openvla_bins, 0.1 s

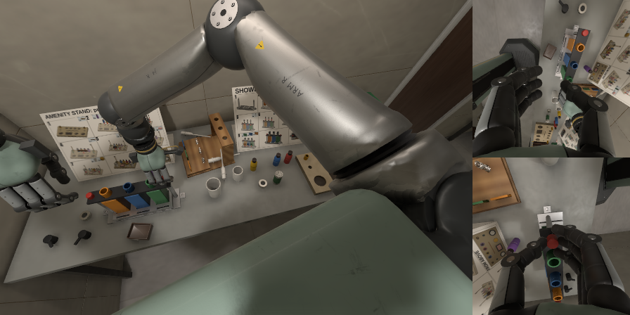R -251 65 648, 3 64 77, 23 75 -62, 15, tips 0 -15 145, 23 10 145, 0 17 146, -23 10 145. L -373 65 395, 0 57 82, -34 -77 53, 30, tips 0 24 145, 23 -23 146, 0 -23 146, -23 -22 146. Base. Head -26 55. Camera 743, 0 -57 -82

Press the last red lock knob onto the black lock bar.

128 129 129 128 128 128 1 128 128 128 128 128 128 128 128 128 128 128 128 128 128 128 128 128 128 60 128 128 128 128 128 128 128 128 128 128 128 128 128 128 128 128 128
